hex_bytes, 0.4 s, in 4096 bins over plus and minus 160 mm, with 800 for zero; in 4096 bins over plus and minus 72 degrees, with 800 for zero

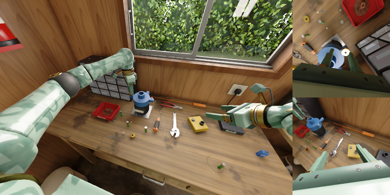R 307 325 279, -32 65 69, 91 0 42, 90. L -103 383 507, 0 100 0, -40 0 92, 46. Base. Head 17 41. Camera 576, 0 66 75, 100 0 0

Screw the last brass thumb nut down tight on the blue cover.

8008008008008008002DD9A4365A3E7F87FD54E957800800800800800
